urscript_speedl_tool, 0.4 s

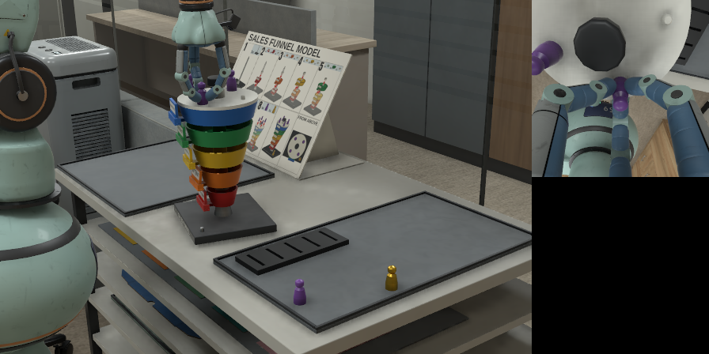R -124 336 1359, 1 100 -1, 31 -1 -95, 11, tips 0 -13 145, 12 7 145, -11 7 145. Base. Camera 1389, -1 34 94, 100 3 0

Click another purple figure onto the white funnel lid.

speedl(in_tool([0.000, 0.000, -0.001, 0.00, 0.00, 0.00]), a=5)
rq_move(224)
set_thumb([0.000, -0.073, 0.040])
set_index([0.089, 0.050, 0.069])
set_middle([-0.088, 0.055, 0.068])
set_base([0.000, 0.000, 0.000])
